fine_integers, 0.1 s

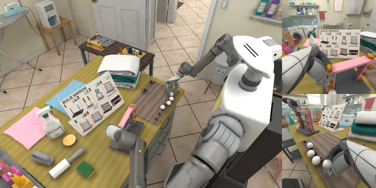R 460 -347 48, -29 50 -82, 87 49 0, 24, tips 15 31 134, 26 70 135, 7 71 135, -11 44 67. L 565 229 211, 9 -54 -84, -99 -15 -1, 24, tips 15 -29 133, 24 -68 135, 4 -69 135, -11 -47 60. Base. Camera 157 669 1120, 35 -60 -72, -87 -50 -1
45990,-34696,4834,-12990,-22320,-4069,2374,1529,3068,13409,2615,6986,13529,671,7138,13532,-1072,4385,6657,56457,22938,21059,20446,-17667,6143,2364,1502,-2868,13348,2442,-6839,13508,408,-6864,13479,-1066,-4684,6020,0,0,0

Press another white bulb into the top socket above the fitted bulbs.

46052,-34543,6486,-12896,-22415,-4061,892,1838,6126,12280,2380,5504,13032,623,5534,12922,-1072,4435,6358,56481,22984,20938,20472,-17626,6146,866,2050,-7134,11503,2289,-4650,12719,583,-4727,12432,-1064,-4622,6054,9,4,-1
